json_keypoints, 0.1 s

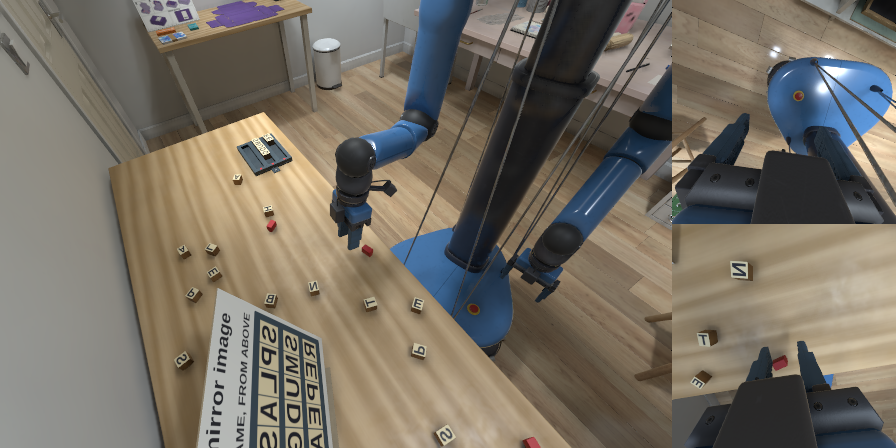R 457 -164 854, 15 2 -99, -32 -94 -6, 38. L 134 211 625, 0 0 -100, -8 -100 0, 94. Base. Camera 777 141 1448, -43 -47 -77, -68 73 -6
{"right": {"points": [439.2, -166.5, 972.6, 466.0, -137.2, 855.8, 447.4, -191.7, 852.1]}, "left": {"points": [133.8, 210.9, 744.9, 128.9, 154.3, 624.8, 138.2, 267.9, 625.0]}, "base": [0.0, 0.0, 0.000]}

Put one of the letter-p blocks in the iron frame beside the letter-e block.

{"right": {"points": [460.3, -108.8, 972.6, 479.5, -75.5, 855.3, 470.4, -132.4, 851.8]}, "left": {"points": [133.9, 211.0, 744.8, 128.9, 154.3, 624.8, 138.3, 267.9, 624.9]}, "base": [0.0, -0.1, 0.000]}
